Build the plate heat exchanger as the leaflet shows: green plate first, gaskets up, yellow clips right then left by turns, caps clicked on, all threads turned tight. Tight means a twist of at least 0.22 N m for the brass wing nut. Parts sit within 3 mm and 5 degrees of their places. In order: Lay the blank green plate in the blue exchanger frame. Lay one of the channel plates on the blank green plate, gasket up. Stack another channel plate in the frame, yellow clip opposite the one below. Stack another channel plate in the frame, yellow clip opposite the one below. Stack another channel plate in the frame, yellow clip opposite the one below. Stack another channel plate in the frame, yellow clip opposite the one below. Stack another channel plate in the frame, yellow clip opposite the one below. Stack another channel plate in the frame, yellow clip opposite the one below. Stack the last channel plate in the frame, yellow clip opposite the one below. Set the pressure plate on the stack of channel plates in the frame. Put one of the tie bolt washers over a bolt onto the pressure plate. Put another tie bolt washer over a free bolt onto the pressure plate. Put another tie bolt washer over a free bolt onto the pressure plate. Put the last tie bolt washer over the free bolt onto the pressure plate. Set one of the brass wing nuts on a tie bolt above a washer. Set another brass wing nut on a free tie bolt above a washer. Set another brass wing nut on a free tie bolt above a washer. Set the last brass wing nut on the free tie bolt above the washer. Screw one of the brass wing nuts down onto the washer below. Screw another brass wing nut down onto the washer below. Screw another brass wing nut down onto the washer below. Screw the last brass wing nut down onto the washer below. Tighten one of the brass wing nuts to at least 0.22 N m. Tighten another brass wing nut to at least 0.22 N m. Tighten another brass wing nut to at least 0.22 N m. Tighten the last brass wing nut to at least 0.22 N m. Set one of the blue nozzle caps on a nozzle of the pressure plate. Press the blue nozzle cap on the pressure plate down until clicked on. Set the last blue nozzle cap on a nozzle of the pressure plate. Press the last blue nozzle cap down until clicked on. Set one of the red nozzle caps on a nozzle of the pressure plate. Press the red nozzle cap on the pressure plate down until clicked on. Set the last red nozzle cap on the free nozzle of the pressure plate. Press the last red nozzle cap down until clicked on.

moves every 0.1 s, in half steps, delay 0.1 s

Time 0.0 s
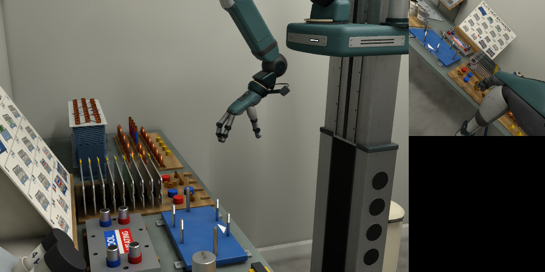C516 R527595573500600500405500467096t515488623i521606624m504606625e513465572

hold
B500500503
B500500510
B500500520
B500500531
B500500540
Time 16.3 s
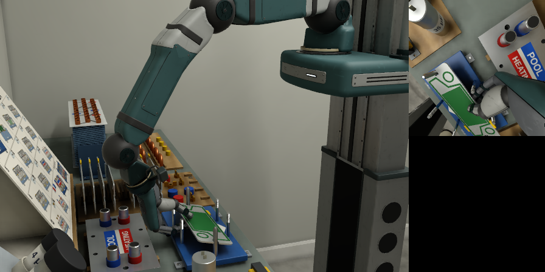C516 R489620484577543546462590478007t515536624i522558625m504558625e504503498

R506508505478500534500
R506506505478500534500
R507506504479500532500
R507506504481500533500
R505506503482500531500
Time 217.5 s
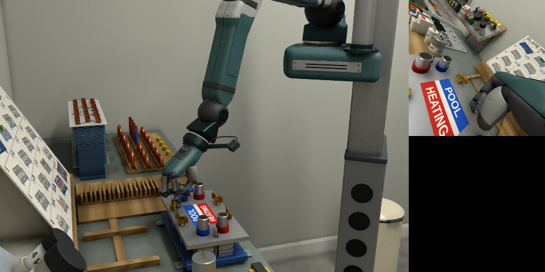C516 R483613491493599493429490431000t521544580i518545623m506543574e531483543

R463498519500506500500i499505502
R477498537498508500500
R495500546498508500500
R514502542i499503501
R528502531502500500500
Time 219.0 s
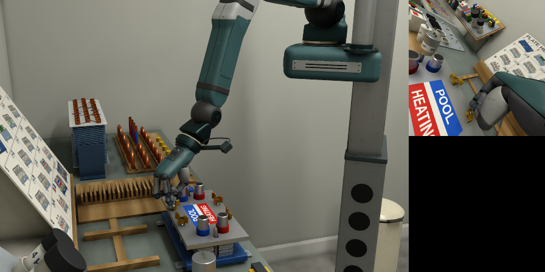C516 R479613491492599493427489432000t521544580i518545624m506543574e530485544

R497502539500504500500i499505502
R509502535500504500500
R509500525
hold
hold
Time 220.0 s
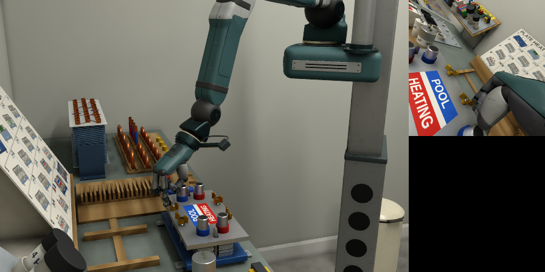C516 R478614497492599493425489435000t521544580i517551625m506543574e528484546

R498474490i501495499
R517466482497496505500i500499500
R534464463491492508500
R552476441487486515500i500501500
R564494429483482518500
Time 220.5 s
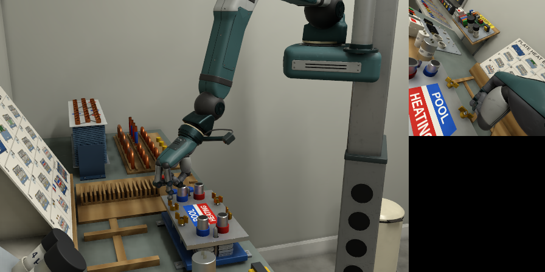C516 R481607490489599489429484432000t521544580i517547624m506543574e531480545

R559512436485484515500
R544522453489488508500
R523526473493494505500
R508528490
R502520500
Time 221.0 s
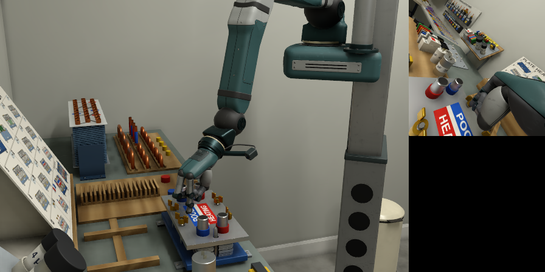C516 R491610478481596478438471427000t521544580i518545624m506543574e536485538

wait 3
R502500500
hold
hold
R500500502
hold
hold
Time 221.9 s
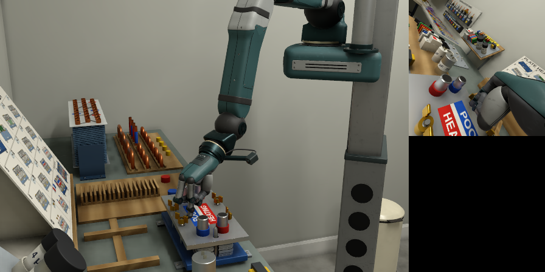C516 R491612478481595477438470427000t521544580i518545624m506543574e536488537

hold
R499500486
R497500472500498498500
R491500465
R486498470502498500500
R474498481500500500500i499502501
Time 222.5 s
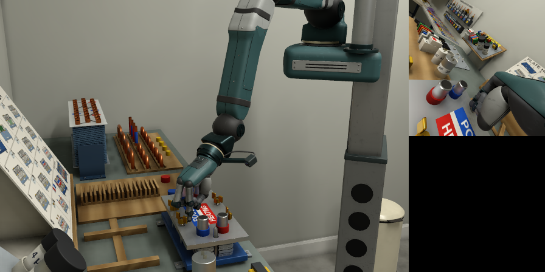C516 R490613473482596477439471426000t521544580i518544623m506543574e537490536

R464498493500504500500
R464500515500506500500i499503501
R474500536500506500500i499506502
R491500547498506500500i499506502
R507500546i499503501
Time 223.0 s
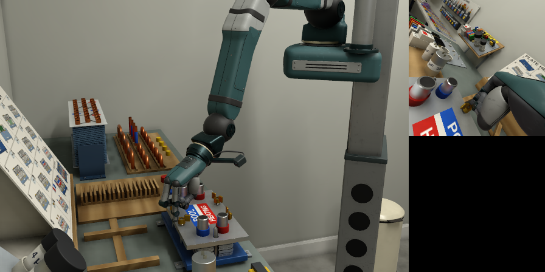C516 R483612475481596478436471429000t521544580i517549625m506543574e535491538

R526500532500500500500i500502500
R539500513502496500500i500498499
R539500488500492500500i500498499
R530502468500492500500i500497499
R512502455500494500500
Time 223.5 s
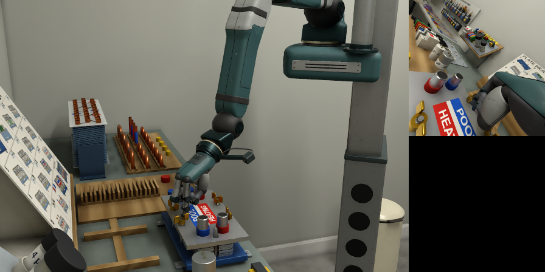C516 R490612479481596478437471428000t521544580i517549625m506543574e535488538

R495500452500496500500
R475498466i499503501
R464498485500502500500i499503501
R463500509500506500500
R471500530500508500500i499504501
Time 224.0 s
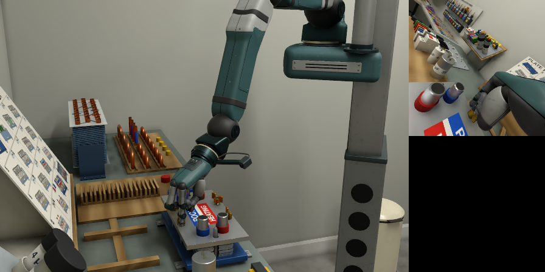C516 R486613471482596478438471427000t521544580i518545624m506543574e536491536

R486500543i499505501
R501500547500504500500
R522502539i499504501
R537502521500498500500i500502501
R540500494500494500500
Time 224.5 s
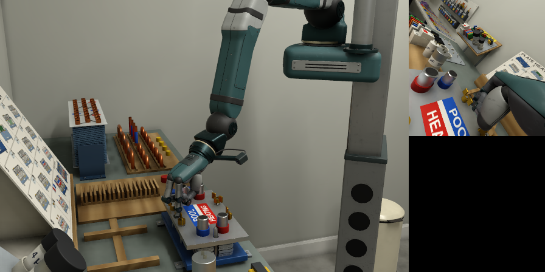C516 R486613480481596479435471429000t521544580i517550625m506543574e534489539

R531500472500492500500
R516500458500492500500
R501500453i500501500
R482500461i499502500
R467500476498502500500i499504501
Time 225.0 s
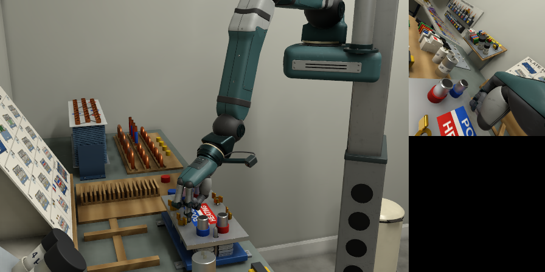C516 R490613473482596478439471426000t521544580i518545623m506543574e537490536

R462500501498506500500
R466498525500508500500i498507503
R479498541500506500500i499507503
R497500545500506500500
R516502540500502500500i500499500
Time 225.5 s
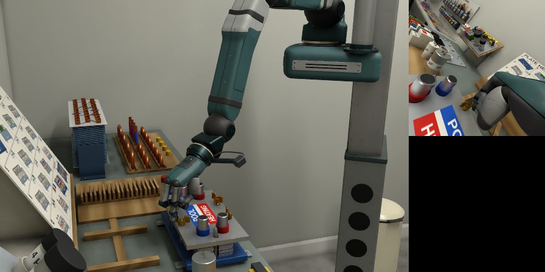C516 R483613476481596478436471429000t521544580i516554626m506543574e534491538

R532500526500498500500i500497499
R537500501500494500500
R535500479500492500500
R523500461500492500500i501494498
R510502447500494500500
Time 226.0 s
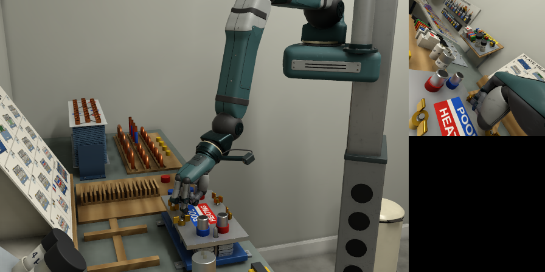C516 R490613479481596478438471427000t521544580i517550625m506543574e535489538

R487502454i500499500
R470500469
R464500493500504500500i500501501
R468498512500506500500
R477500529500506500500i499503501
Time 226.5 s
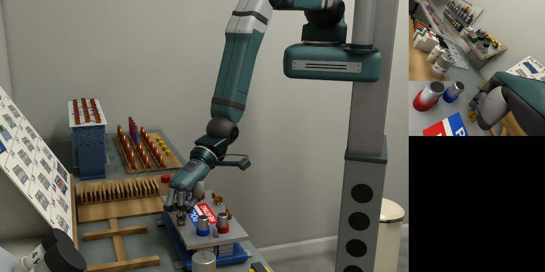C516 R485614471481596478438471427000t521544580i518544623m506543574e536492536

R489500537500506500500
R499502539i499503501
R508502533
R510500520
R508500509500500500500i500497499
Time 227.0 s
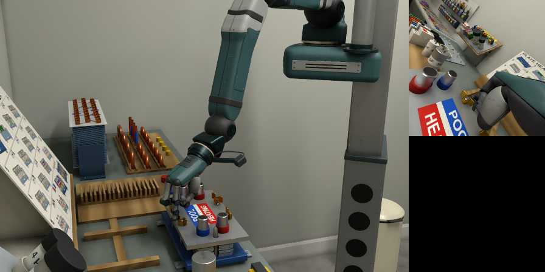C516 R484614479480596479435471429000t521544580i516552626m506543574e534491539

Ri500496499
hold
R502500500i501495498
R497500493i501494498
R491498485i501493498
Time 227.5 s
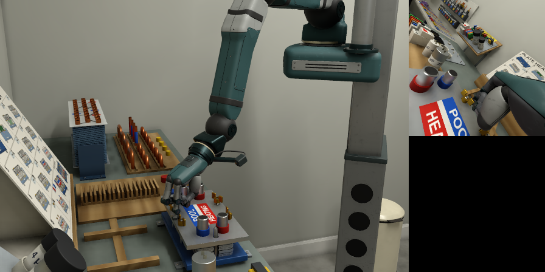C516 R484614479480596478435471429000t521544580i517550625m506543574e534490539

R493486487i500496499
R502470498
R524464528i500502501
R548468558i500502501
R571480584
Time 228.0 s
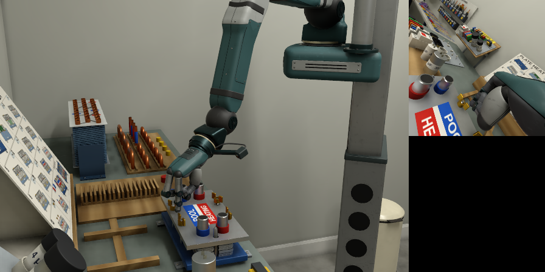C516 R486608481481596479436471429000t521544580i518546624m506543574e534486539

R580494595i500501500
R571508584
R556516567
R532526539
R513532516
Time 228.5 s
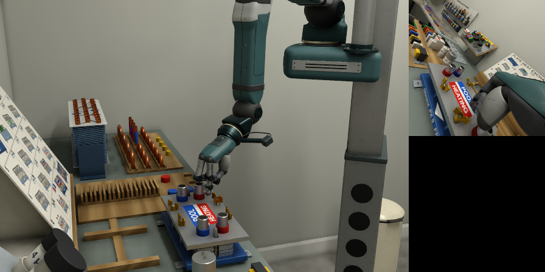C516 R503608500480596479435471429000t521544580i518546624m506543574e535478541

R502524502i499502501
R500510500
hold
hold
R501500516500502500500
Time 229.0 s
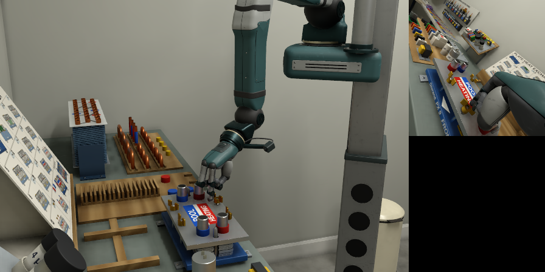C516 R503612501480596479435471429000t521544580i517547624m506543574e534482540

R504500530500504500500
R509500535
R516500528500502500500
R528500517500498500500
R537500503500494500500
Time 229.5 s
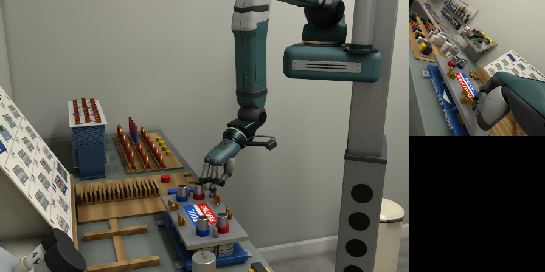C516 R506612507480596479434471431000t521544580i517551625m506543574e533482542

R535500481500492500500
R526502464500492500500i501496499
R507500454500492500500i501496499
R489500455
R472500471500502500500
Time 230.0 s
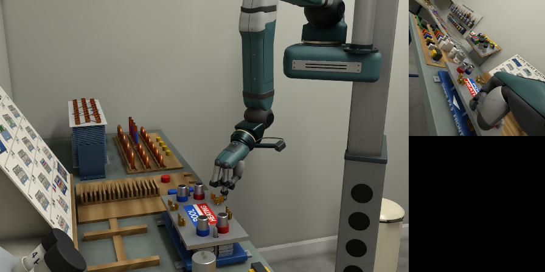C516 R511612501481596478438471427000t521544580i518544623m506543574e537482538

R462500491498506500500i499503501
R462500515500508500500i499504501
R474500534500510500500i499505502
R491500547500508500500i499505502
R509500545i499503501
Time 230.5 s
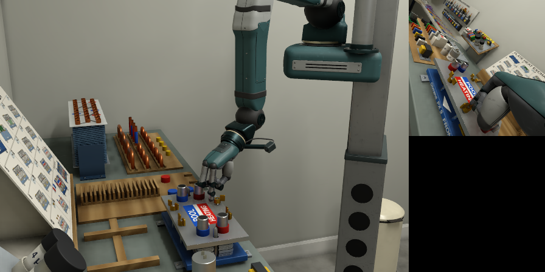C516 R504613502480596478434471430000t521544580i517549625m506543574e534482540

R526500532i500499500
R539502511500496500500i500497499
R536502487500492500500i500496499
R526500468500490500500i500497499
R513500453500490500500i500497499
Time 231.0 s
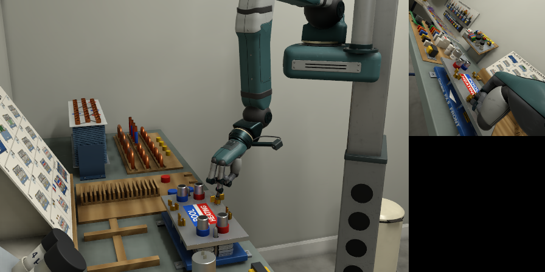C516 R510613506481596478436471429000t521544580i517549625m506543574e535482540

R497500452i500498499
R477500466500500500500
R462500485500504500500i500501500
R461500510500508500500
R469500530500510500500
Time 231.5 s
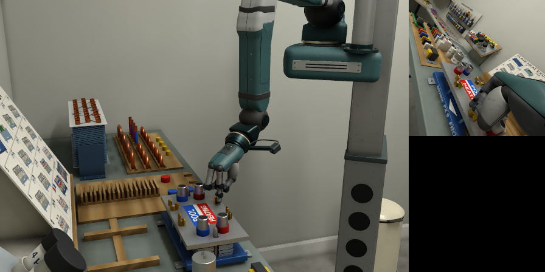C516 R506613499481596478437471428000t521543580i518543623m506543574e536483538

R486500543500508500500i499503501
R503500548500506500500i499502501
R524500538500502500500i499502501
R536500519500498500500i499503501
R537500493500492500500
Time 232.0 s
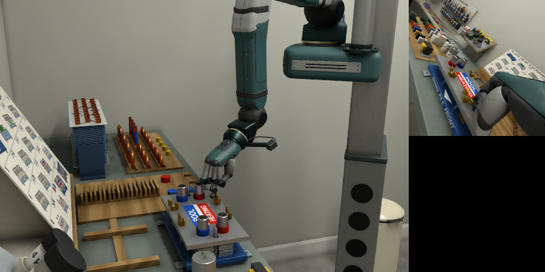C516 R506613507480596479434471431000t521544580i517550625m506543574e533483541

R529500472500490500500i500499500
R516500458500490500500i500498499
R499500453
R480500461
R465500478500502500500
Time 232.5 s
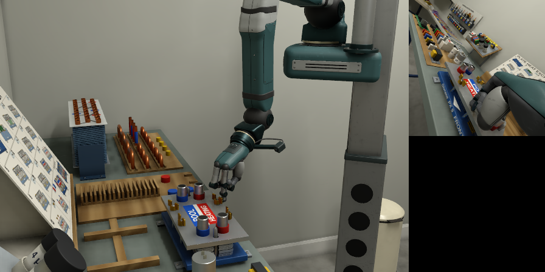C516 R511613500482596478438471427000t521544580i518545623m506543574e537483538

R462500503500506500500i499505502
R466500525498508500500
R481500540498508500500i499505502
R497500547500508500500i499504501
R518500539500502500500i499502500
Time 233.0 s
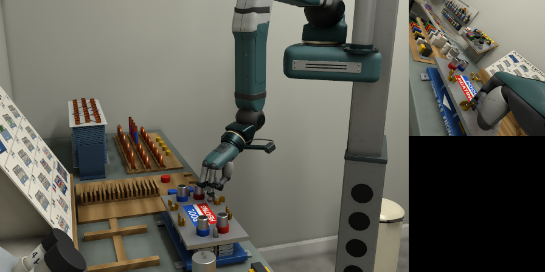C516 R504613504480596478434471431000t521544580i517551626m506543574e534483540

R534502526500498500500i500499500
R537502503500494500500i500496499
R530502484500492500500
R520502468500492500500
R512502459500492500500i500498499
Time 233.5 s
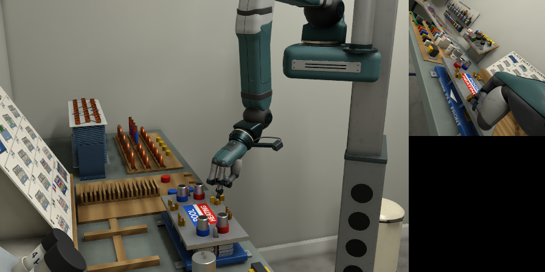C516 R510613506481596478436471429000t521544580i517550625m506543574e535483540

R497500462i501496499
R488500468i500498499
R488498480i500498499
R494498489i500502500
hold
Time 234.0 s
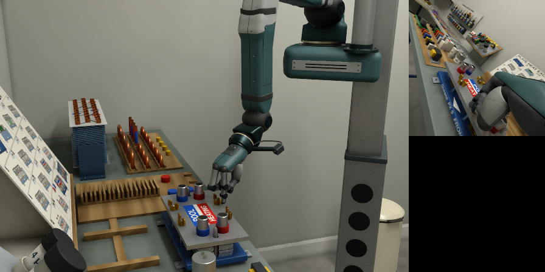C516 R510614500482596478438471427000t521543580i518542622m506543574e537484538

Ri499503501
R498498498i499504501
R505498505i499505501
R511496514
R511488512i499504501
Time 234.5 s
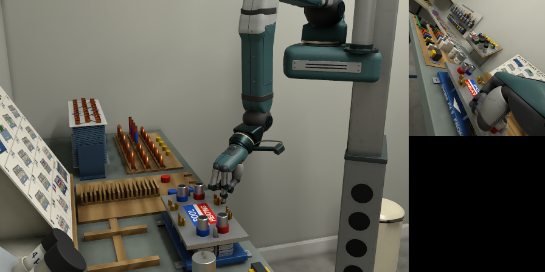C516 R511614500481596477438471427000t521543580i518544623m506543574e537484538

R505476505i500502501
R500456500
R500442500
R500448502i499502501
R502464500
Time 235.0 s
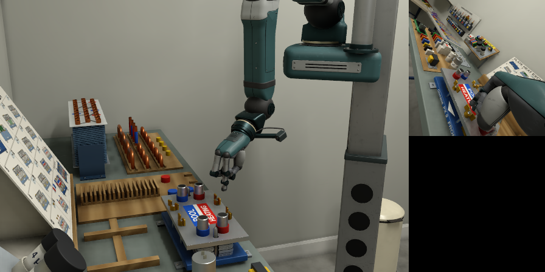C516 R511604501481596477438470427000t521544580i518546624m506543574e539476539

R500482498
hold
R500498500
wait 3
Rt502502501i499505502m500500501
Rt513513506i497534505m500499515
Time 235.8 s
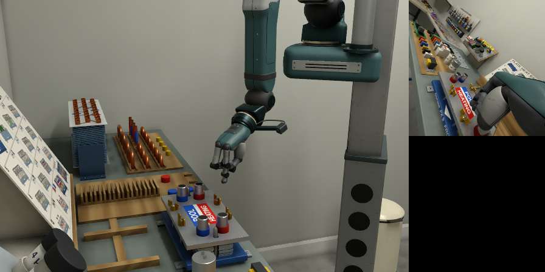C516 R512601501481596477438471427000t521544580i517547624m506543574e540471541

Rt526528508i499565496m498529545
Rt531539502i508582476m497582544
Rt524543491i508565469m499602514
R500500502t512536482i509535477m501578486
Rt498523485i506513487
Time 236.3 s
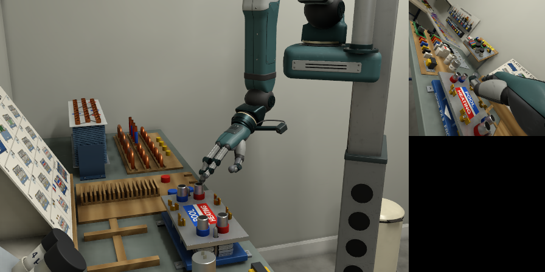C516 R512601501481596477438471427028t559589585i522634607m504630620e540471541

Rt494509493i504503497m500508494
Rt496497505i503497503m500475514
Rt495488513i503487511m500420512
Rt489481517i503480515m501397473
Rt481479517i501477514m501423445
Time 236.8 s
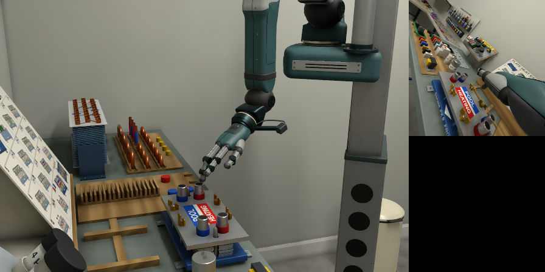C516 R512601501481596477438471427001t552597583i528632609m504593626e540471541

Rt483486508m501469449
Rt488494503i500490505m500496477
Rt496497500i500495502m500500493
Rt499498500m500501495
R500500498504496501500m500501495
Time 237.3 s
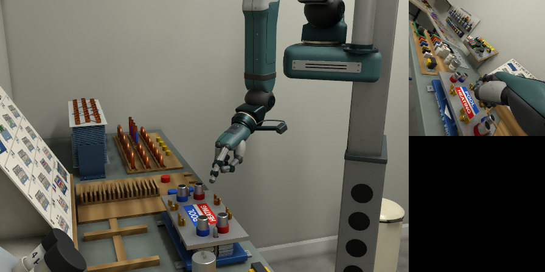C516 R512601501481596477438471427000t533580594i529610621m505539568e540471541

R501502496509492504500m500501497
R500506490518484509500t500499500
R501510484531472512500
R502512477544458518500
R503516473553446522500
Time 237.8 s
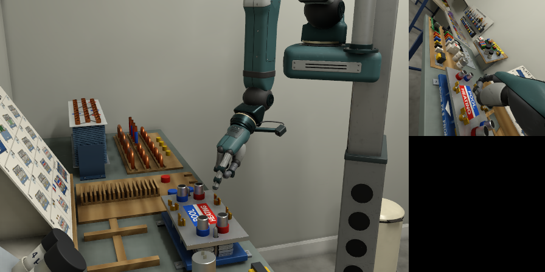C516 R511603499477597490452480415000t533578594i529610621m505540564e541470540

R503514471558436525500
R500510469558430523500
R498504470555428522500
R496502470552426518500
R496498470552422516500
